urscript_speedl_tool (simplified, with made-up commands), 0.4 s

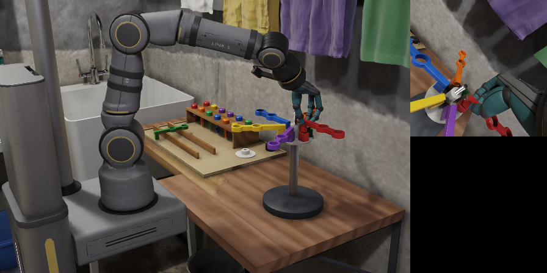R 233 380 1136, 3 100 1, 87 -3 50, 7, tips 12 29 104, 17 48 105, 3 49 105. Base. Camera 632, -1 34 94, 100 3 0

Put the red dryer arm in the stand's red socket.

speedl(in_tool([0.001, -0.002, 0.024, -0.02, 0.00, 0.00]), a=5)
rq_move(255)
set_thumb([0.000, 0.000, 0.000])
set_index([0.000, 0.000, 0.000])
set_middle([0.000, 0.000, 0.000])
set_base([0.000, 0.000, 0.000])
